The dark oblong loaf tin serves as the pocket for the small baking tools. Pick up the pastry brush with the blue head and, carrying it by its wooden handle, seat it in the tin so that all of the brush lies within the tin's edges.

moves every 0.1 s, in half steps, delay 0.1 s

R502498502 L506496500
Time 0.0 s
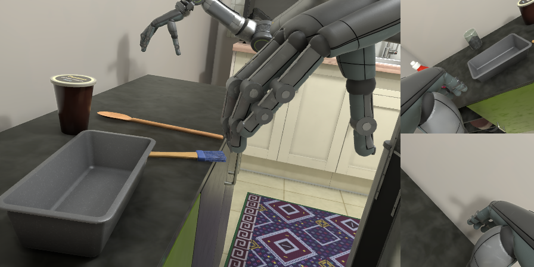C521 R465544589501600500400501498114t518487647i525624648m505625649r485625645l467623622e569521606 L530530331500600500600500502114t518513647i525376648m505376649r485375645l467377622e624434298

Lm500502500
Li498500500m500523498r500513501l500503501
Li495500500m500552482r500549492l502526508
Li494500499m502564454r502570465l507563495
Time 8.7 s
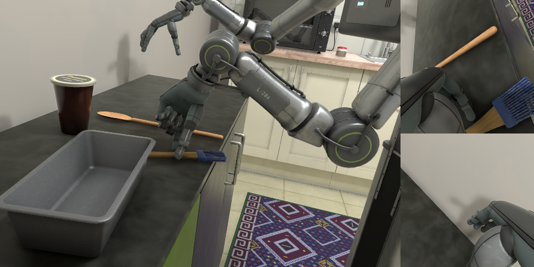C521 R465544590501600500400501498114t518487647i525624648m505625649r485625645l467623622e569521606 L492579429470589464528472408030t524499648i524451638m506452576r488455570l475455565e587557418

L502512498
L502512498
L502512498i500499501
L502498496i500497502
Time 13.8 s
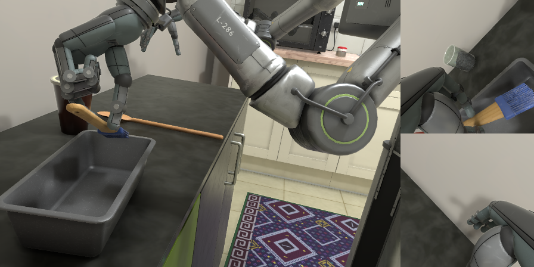C521 R465544590501600500400501498114t518487647i525624648m505625649r485625645l467623622e569521606 L464545368509592463600492505011t524477649i524444641m506452576r488455570l475455565e555535372

hold
hold
hold
hold
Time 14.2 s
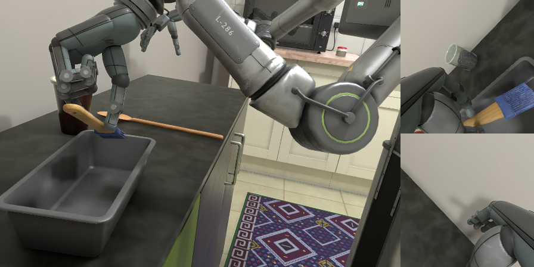C521 R465544590501600500400501498114t518487647i525624648m505625649r485625645l467623622e569521606 L463545367509592463600492505011t524477649i524444641m506452576r488455570l475455565e555535372

hold
L504500500
hold
hold
hold
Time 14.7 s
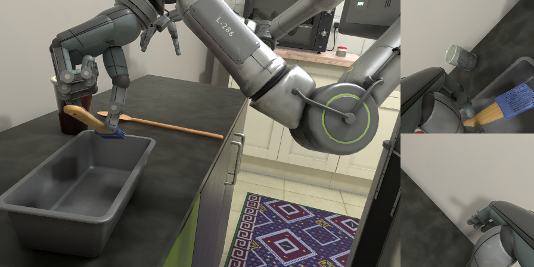C521 R465544590501600500400501498114t518487647i525624648m505625649r485625645l467623622e569521606 L464545367509592463600492505011t524477649i524444641m506452576r488455570l475455565e555536372

L502502498506500500500
L502506496512500499500
L502512492524500501500
L501516490536500502500
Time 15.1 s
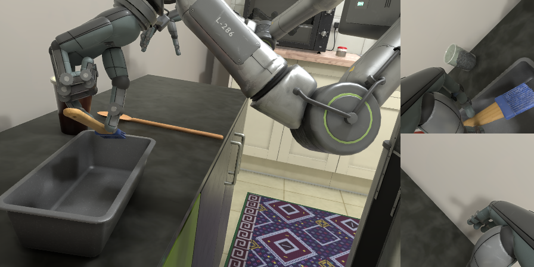C521 R465544590501600500400501498114t518487647i525624648m505625649r485625645l467623622e569521606 L463546368509594468600492504011t524477649i524444641m506452576r488455570l475455565e556535370

L503520486544500502500
L503524486548500501500
L503534488546498501500
L503548490542498502500
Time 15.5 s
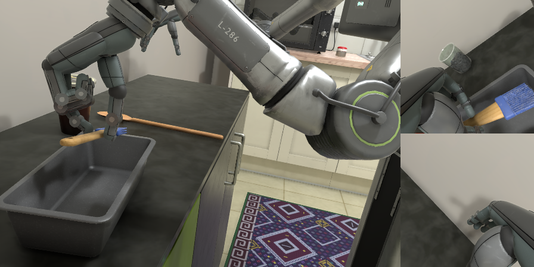C521 R465544590501600500400501498114t518487647i525624648m505625649r485625645l467623622e569521606 L463550367509599491600491502011t524477649i524444641m506452576r488455570l475455565e560532358

L504562494530500502500
L504574496516500501500
L504578498
L502576500
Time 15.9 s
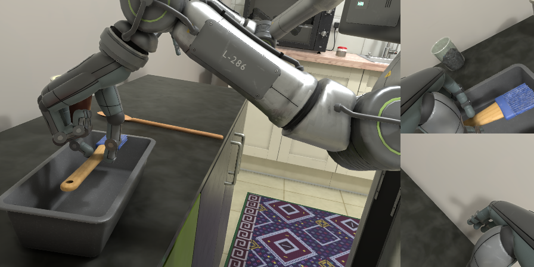C521 R465544590501600500400501498114t518487647i525624648m505625649r485625645l467623622e569521606 L463561367509600504600491501011t524477649i524444641m506452576r488455570l475455565e564534355

L502568500
L502560500
L502548500
L504540500
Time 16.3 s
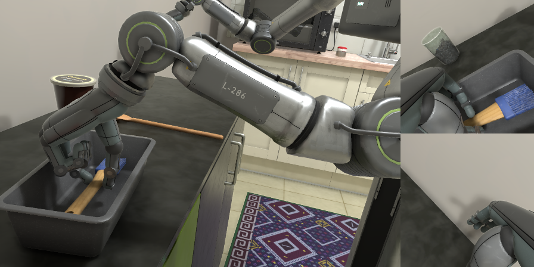C521 R465544590501600500400501498114t518487647i525624648m505625649r485625645l467623622e569521606 L463572367509600504600491502011t524477649i524444641m506452576r488455570l475455565e567538358

L504526500
L504516498
hold
L502502500
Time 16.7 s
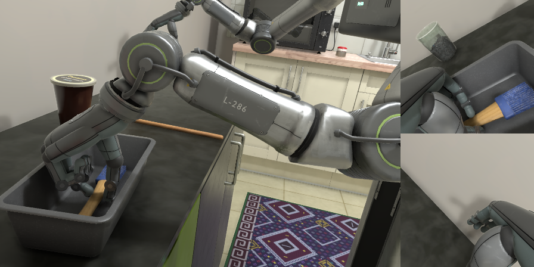C521 R465544590501600500400501498114t518487647i525624648m505625649r485625645l467623622e569521606 L463576367508600504600491502011t524477649i524444641m506452576r488455570l475455565e568539359

hold
L502498500
hold
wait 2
L506498500t494491499i497488506m501496513r500497508l500498506
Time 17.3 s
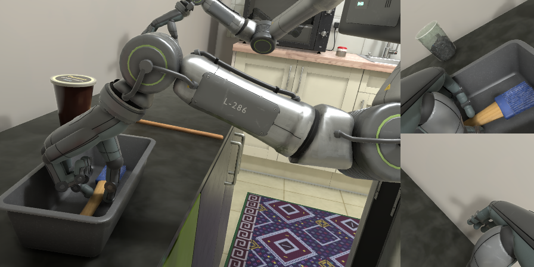C521 R465544590501600500400501498114t518487647i525624648m505625649r485625645l467623622e569521606 L463576367508600504600492502011t524477649i524444641m506452576r488455570l475455565e568539359

L510498499t494487498i494481508m501496511r500497507l500498505
L512496499t496484497i495487505m501497505r500497502l500498501
L510494499t499488498i497497501m501500496r500500496l501499497
L508488498t499502501i498493502m500500503r500500502l501500502
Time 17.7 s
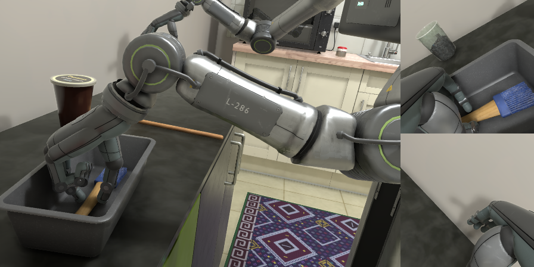C521 R465544590501600500400501498114t518487647i525624648m505625649r485625645l467623622e569521606 L465576367508600504600492502005t519461647i519429647m508449584r488452574l474453567e569539359

L504482498m500500503r500500502l501501503
L504468498m500499504r500500502
L502450500i500498500m500499502r500500502l500500501
L502430500
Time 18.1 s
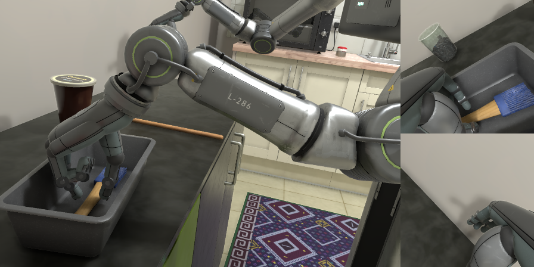C521 R465544590501600500400501498114t518487647i525624648m505625649r485625645l467623622e569521606 L465572367508600504600492502014t517467648i518422650m508448588r488453577l475454570e569538357

L502412500
L502402500
L502400498
L502406498
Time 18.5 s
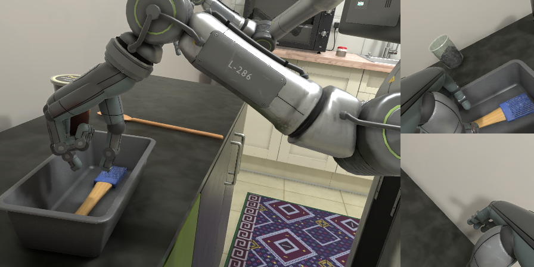C521 R465544590501600500400501498114t518487647i525624648m505625649r485625645l467623622e569521606 L465557367508600504600492502015t517467648i518421649m508448589r488453578l475453571e565533354

L502414500
L504434500
L502454500
L504474498
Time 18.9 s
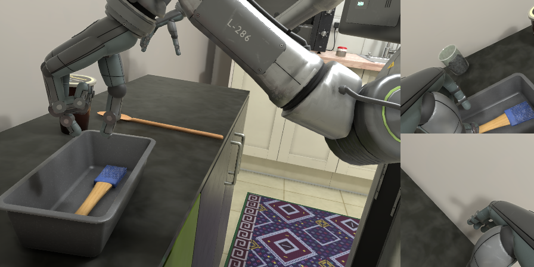C521 R465544590501600500400501498114t518487647i525624648m505625649r485625645l467623622e569521606 L465546367508600504600492502015t517467648i518421649m508448589r488453578l475453571e561528351

hold
L502494500
hold
hold
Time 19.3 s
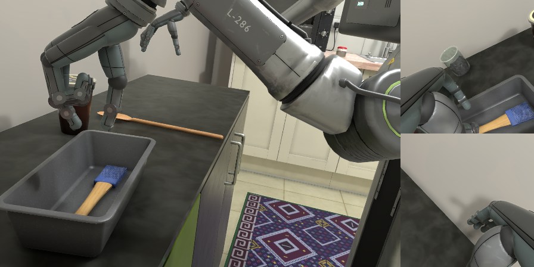C521 R465544590501600500400501498114t518487647i525624648m505625649r485625645l467623622e569521606 L465544367508600504600492502015t517467648i518421649m508448589r488453578l475453571e561528350

hold
hold
hold
hold
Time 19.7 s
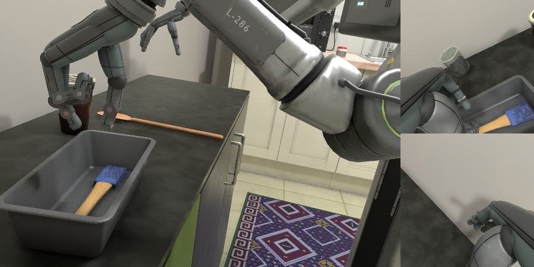C521 R465544590501600500400501498114t518487647i525624648m505625649r485625645l467623622e569521606 L465544367508600504600492502015t517467648i518421649m508448589r488453578l475453571e561528350

hold
hold
hold
hold
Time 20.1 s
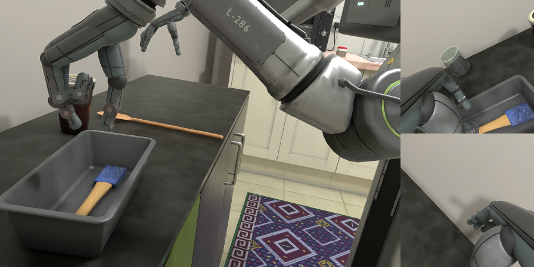C521 R465544590501600500400501498114t518487647i525624648m505625649r485625645l467623622e569521606 L465544367508600504600492502015t517467648i518421649m508448589r488453578l475453571e561528350

done
